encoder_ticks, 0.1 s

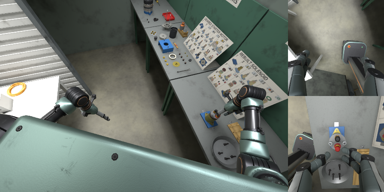R joints 17 21 80 20 -98 56, 505 -383 969, 0 0 -100, 51 -86 0, 27, tips 0 -23 145, 12 22 147, -12 21 147. L joints -27 45 123 39 -88 113, 294 359 980, 0 0 -100, 0 -100 0, 126, tips 0 75 145, 12 -74 147, -12 -74 147. Torso joints 915. Base. Camera 118 17 1660, 49 12 -86, 25 -97 0
2246,2288,2958,2281,933,2682,27,0,-23,145,12,22,147,-12,21,147,1742,2555,3452,2487,1044,3332,126,0,75,145,12,-74,147,-12,-74,147,915,0,0,2048

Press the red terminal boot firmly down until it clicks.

2211,2294,3043,2293,888,2713,69,0,-44,146,12,43,147,-12,43,147,1741,2556,3452,2488,1045,3333,126,0,75,145,12,-74,147,-12,-74,147,915,0,0,2048
